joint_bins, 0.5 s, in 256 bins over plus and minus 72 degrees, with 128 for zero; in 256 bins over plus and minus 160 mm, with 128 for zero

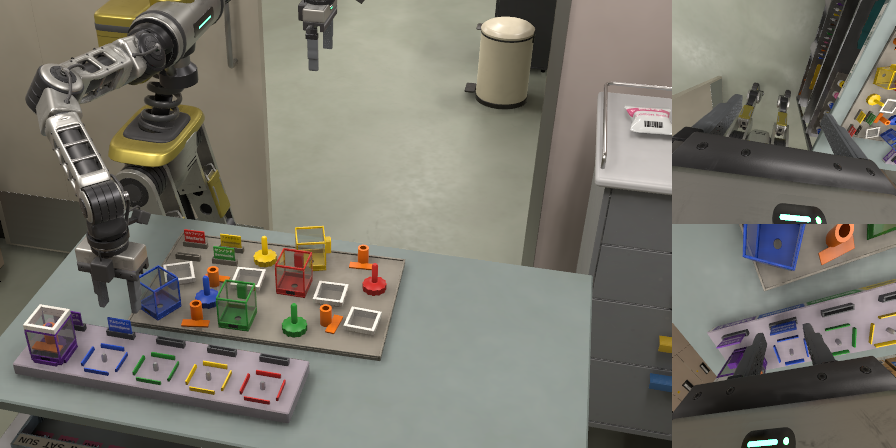R joints 32 105 -62 60 -64 73 -133, 210 -722 102, 0 0 -100, 100 -3 0, 52. L joints 121 3 -95 78 -59 94 -106, 400 -53 307, 0 0 -100, 0 -100 0, 110. Torso joints 459. Base. Camera 895 -1863 1123, -21 80 -56, 97 25 0

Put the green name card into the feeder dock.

123 142 133 175 122 115 216 93 128 128 128 128 128 128 128 255 128 128 128 128
